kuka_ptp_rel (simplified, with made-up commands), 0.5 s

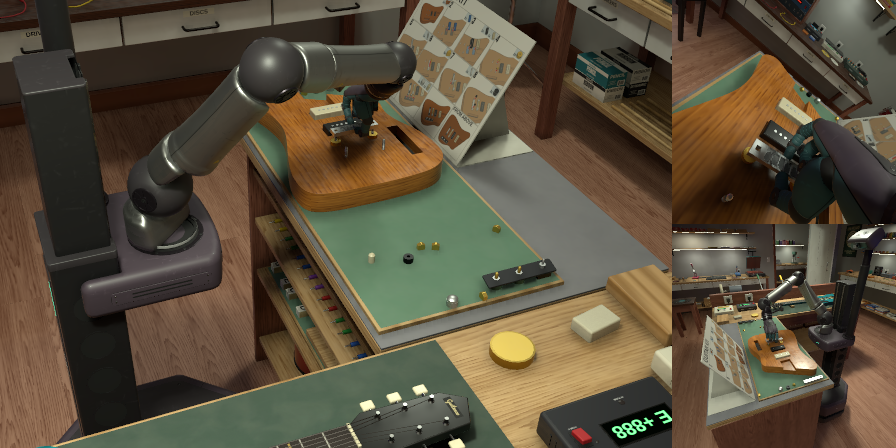R joints 45 40 66 92 2 61 -79, 497 114 935, -2 2 -100, -1 100 2, 8, tips 18 32 106, 18 63 108, 6 45 62, -10 43 56, -22 42 51. Torso joints 558. Base. Camera -184 -1321 1831, 33 74 -58, 92 -39 2

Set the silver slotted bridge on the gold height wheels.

PTP_REL {A1 -0.19, A2 0.54, A3 -0.37, A4 0.48, A5 -0.32, A6 -0.80, A7 -0.26}
GRIP(0.0)
